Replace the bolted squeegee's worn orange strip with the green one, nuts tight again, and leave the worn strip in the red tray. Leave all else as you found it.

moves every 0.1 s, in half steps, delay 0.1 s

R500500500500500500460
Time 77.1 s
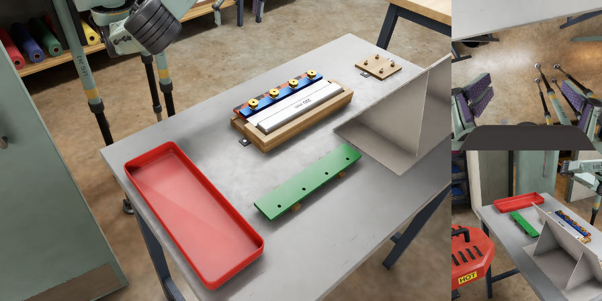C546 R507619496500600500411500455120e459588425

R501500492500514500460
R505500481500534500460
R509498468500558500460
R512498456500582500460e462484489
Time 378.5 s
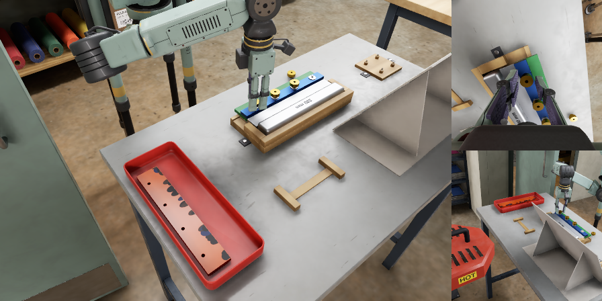C546 R516633419500600500464500593033e430599413

R500500500500386500500e498494502
R500500500500386500500e500504498
R500500500500384500500e498498500
R500500500500384500500e500500500
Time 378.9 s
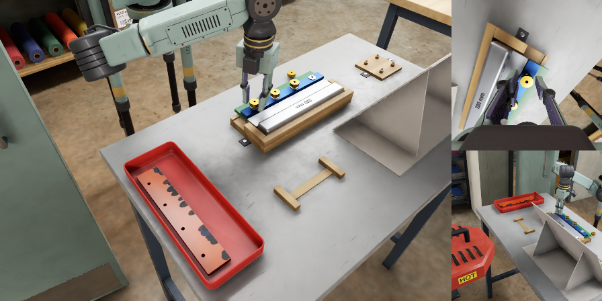C546 R516632419500600500405500532033e430599413

R500500500500384500500e500500500
R500500500500384500500e498496502
R500500500500384500500e500500500
R500500500500384500500e505512495
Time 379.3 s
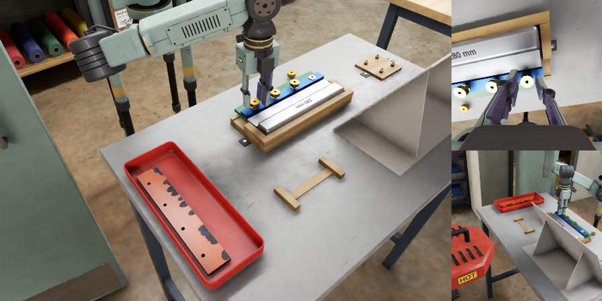C546 R516633419500600500415500447033e429598413

R500500500500384500500e504506497
R500500500500392500500
R500500500500432500500
R502500500500476500500
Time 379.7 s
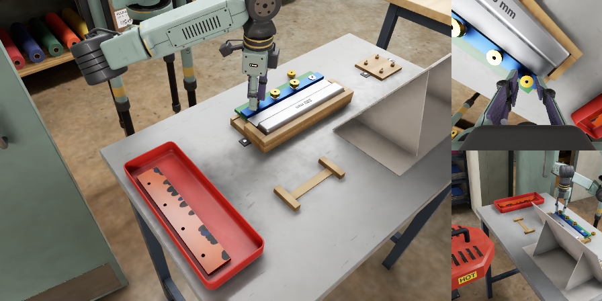C546 R516632419500600500485500401033e430601412

R500500500
hold
R500500500500500500482
hold
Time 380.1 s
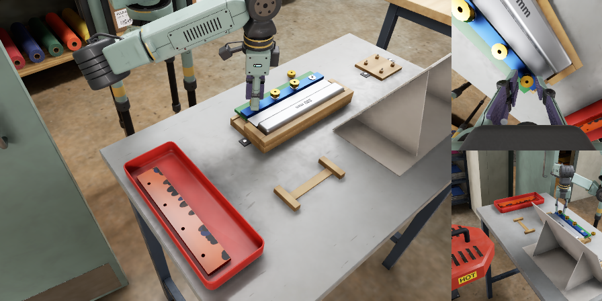C546 R516633419500600500495500400033e431602412

R500500500
hold
hold
hold
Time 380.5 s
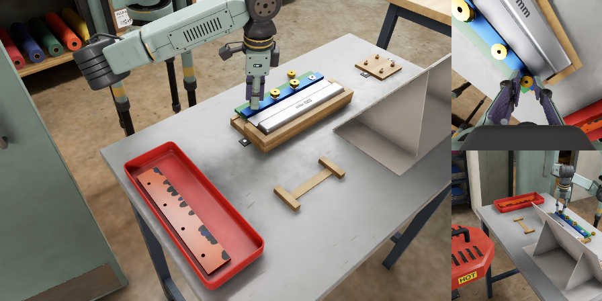C546 R516633419500600500495500400024e431602412

hold
hold
R500500500500504500500
R500500500500524500500
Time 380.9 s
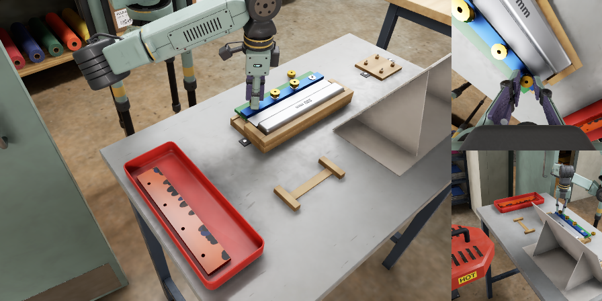C546 R516633419500600500495500400024e431602412

R500500500500550500500
R500500500500580500500e488466514
R500500500500602500500
R500500500500614500500
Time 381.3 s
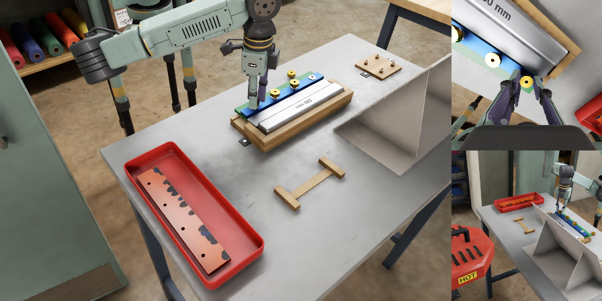C546 R516633419500600500460500408023e429598413

R500500500500614500500
R500500500500614500500e494476513
R502500500500614500500e500496502
R502500500500618500500e500498500
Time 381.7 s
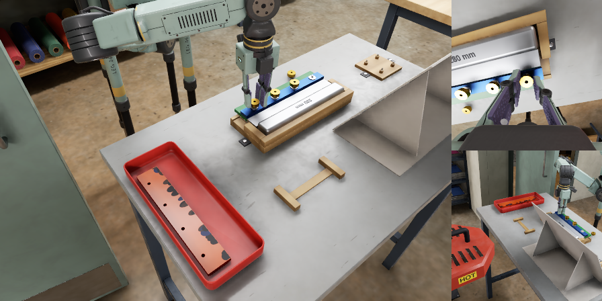C546 R516633419500600500404500471023e427590417

R502500500500616500500e502502498
R502500502500618500500e502502500
R502500500500618500500e500498502
R502500500500616500500e502504498
